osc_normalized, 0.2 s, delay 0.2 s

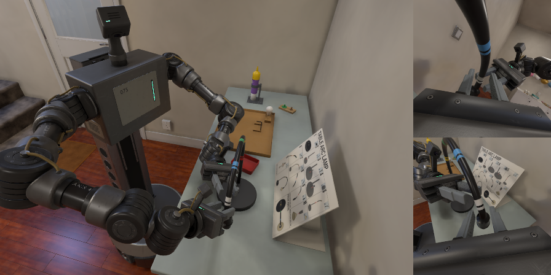R 675 -194 313, 15 85 -51, 98 -5 21, 34. L 656 -149 333, 72 -66 22, -69 -66 28, 34. Base. Camera 858 -533 863, -46 64 -62, 81 59 0

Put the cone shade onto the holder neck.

[-0.010, -0.040, 0.029, 0.000, 0.000, 0.000, 0.39, -0.174, 0.137, -0.274, 0.059, 0.254, 0.051, 0.37, 0.000, 0.000, 0.000]
